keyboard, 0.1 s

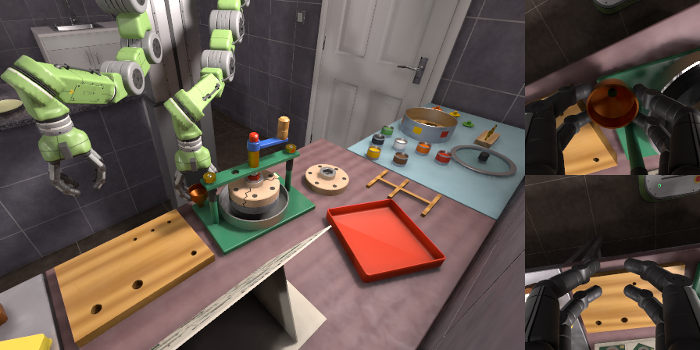R -437 420 522, 0 100 0, 83 0 55, 27, tips 18 -22 147, 18 22 146, -18 22 146, -18 -22 147. L -183 511 609, 0 100 -1, 96 0 26, 46, tips 19 31 146, 18 -31 146, -18 -31 146, -18 31 146. Base. Camera 590, 1 59 80, 100 -1 0

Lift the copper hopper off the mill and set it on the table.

L> z3 thumb 0 2 0 index 0 -2 0 middle 0 -2 0 ring 0 2 0
